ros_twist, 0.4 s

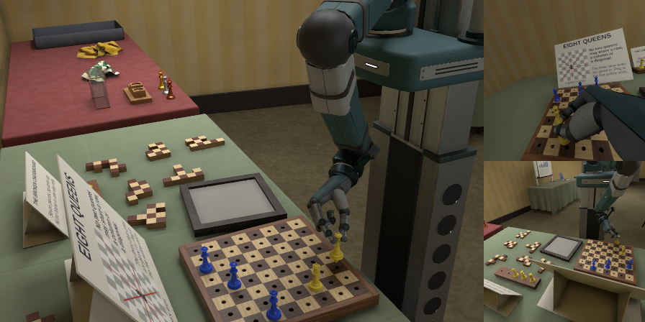R 299 232 103, 13 80 -59, 99 -16 0, 0, tips 15 36 125, 16 57 126, 6 44 65. Base. Camera 772 936 686, -32 -84 -44, -93 38 -3

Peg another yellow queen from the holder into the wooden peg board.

twist: {linear: {x: -0.002, y: 0.002, z: -0.012}, angular: {x: 0.00, y: 0.00, z: 0.01}}
gripper: {position: 0.000}
thumb: {thumb_x: 0.002, thumb_y: -0.003, thumb_z: 0.003}
index: {index_x: -0.003, index_y: 0.008, index_z: 0.005}
middle: {middle_x: 0.000, middle_y: 0.000, middle_z: 0.003}
cmd_vel: {linear: {x: 0.000, y: 0.000}, angular: {z: 0.000}}
